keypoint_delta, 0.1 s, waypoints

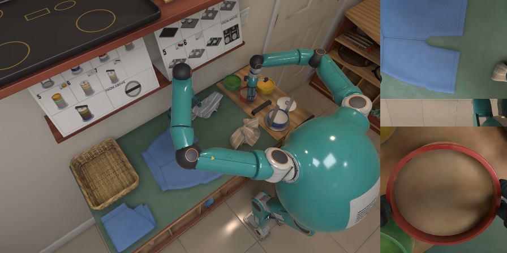R 314 1088 963, 0 100 0, -7 0 -100, 102, tips 0 -60 146, 12 59 147, -12 59 147. L -44 861 657, 1 100 -1, 84 0 55, 126, tips 0 75 145, 12 -74 147, -12 -74 147. Base. Camera 1148, -2 83 56, 100 3 0

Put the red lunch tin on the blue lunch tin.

R506458493500499487500500515t500527500i500478501m500478501 L501499499498500502498499501 B501500500
